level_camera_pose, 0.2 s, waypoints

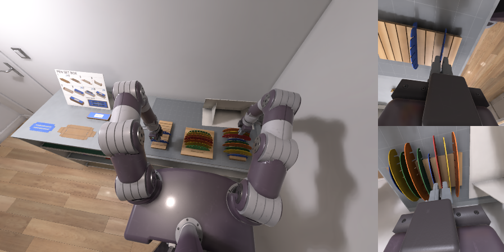R 360 759 441, 0 100 -1, 15 1 99, 10. L -214 787 406, -1 100 0, -15 0 -99, 8. Base. Camera 872, 0 84 55, 100 0 0
R590690360500600499515501599010 L446697352499600500485500401008 B500500500

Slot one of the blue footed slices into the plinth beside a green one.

L446699352499600500485500401009
